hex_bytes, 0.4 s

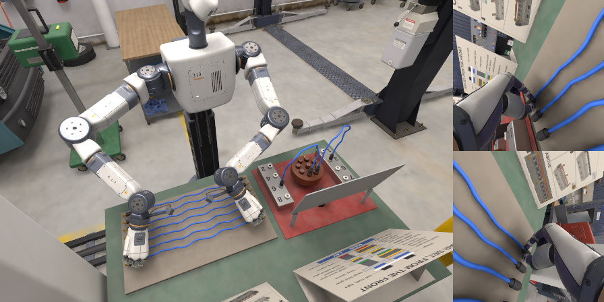R -355 872 303, -47 87 -16, 33 0 -95, 1, tips 15 36 124, 17 60 126, 7 44 65, -10 41 57, -21 40 52. L 85 872 455, 48 86 16, -33 1 94, 2, tips 15 -35 124, 17 -59 126, 7 -44 65, -10 -41 57, -21 -39 52. Base. Camera 902, -3 73 68, 100 4 0

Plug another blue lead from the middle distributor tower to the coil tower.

7DE8BB4A77F7845804FE67F274D8607DC8AF86580080D7ED80180C7F67FB80B7F352A75163A7EF85580EFFF7F68AC85A7DE75A8628007F37F77F47F67F8800800800800800800
